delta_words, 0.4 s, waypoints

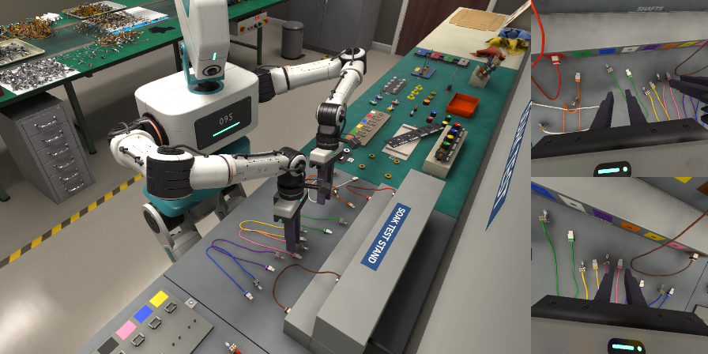R 91 769 623, 9 98 -15, -42 -10 -90, 24. L 192 739 776, 2 96 -27, -57 -21 -80, 28. Base. Camera 820, 1 65 76, 100 -2 0

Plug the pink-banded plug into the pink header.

R right 2 down 37 near 7 tipaway 5 tipright 2 L right 0 B500500500
